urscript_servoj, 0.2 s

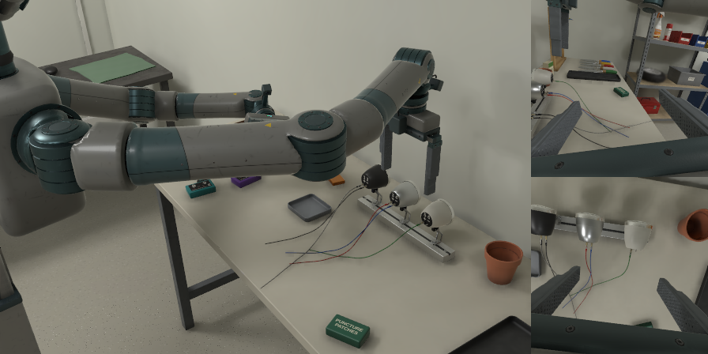R joints 89 43 -82 62 85 -96 24, 740 -439 225, 0 0 -100, -10 -99 0, 128. L joints 62 14 -67 60 -40 69 -71, 638 -127 200, -34 -93 -14, -91 29 30, 128. Torso joints 741. Camera -169 -1181 912, 50 71 -50, 79 -61 -7
servoj([1.5526, 0.7545, -1.4309, 1.0742, 1.4914, -1.6685, 0.4190]) # right
rq_move(0) # right
servoj([1.0748, 0.2406, -1.1647, 1.0454, -0.6967, 1.2115, -1.2335]) # left
rq_move(0) # left
set_torso([0.741])

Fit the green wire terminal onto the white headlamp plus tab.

servoj([1.5781, 0.7478, -1.4198, 1.0819, 1.4984, -1.7069, 0.4333]) # right
